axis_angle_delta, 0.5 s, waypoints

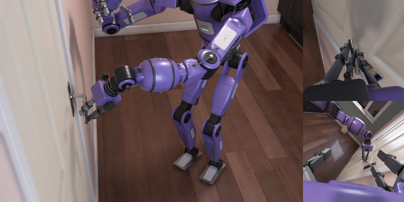R 493 -183 1205, 48 77 -41, 86 -32 40, 128. L 826 -83 980, 30 -62 -73, 84 -20 51, 16. Camera 1572 833 1906, -62 -49 -61, -61 79 -2

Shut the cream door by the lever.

right position: 0.0 0.0 0.0
left position: 0.9 0.6 1.8; rotation: 0.76 -0.65 0.07 20.5; gripper: 0.0
